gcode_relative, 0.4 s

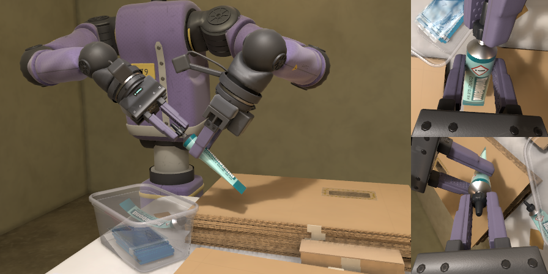R 371 184 188, 0 78 -62, 58 -50 -64, 15. L 370 226 160, 0 -56 -83, -100 0 0, 28. Camera 957 448 284, -93 -34 -17, -34 94 -2

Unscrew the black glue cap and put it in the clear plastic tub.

T1 G91 G1 X0.4 Y-4.8 Z4.0 A0.0 B0.0 C0.0 S12.9
T2 G91 G1 X0.0 Y0.0 Z0.0 A0.0 B0.0 C0.0 S25.4
